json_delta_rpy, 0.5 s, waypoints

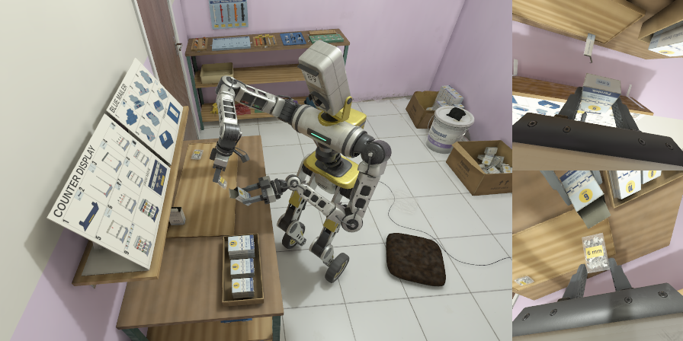R 507 -194 285, 30 -18 -94, 76 64 13, 40. L 449 -106 183, 81 -57 -16, 58 82 -1, 51. Base. Camera 965 527 1104, -49 -53 -69, -70 71 -4

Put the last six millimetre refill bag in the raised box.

{"right": {"position": {"x": -0.4, "y": 46.1, "z": -7.2}, "rotation": {"roll": -5.2, "pitch": 5.0, "yaw": 14.4}, "grip": 0.34}, "left": {"position": {"x": 0.0, "y": 0.3, "z": 0.3}, "rotation": {"roll": 0.1, "pitch": 0.5, "yaw": 0.0}, "grip": 0.44}}
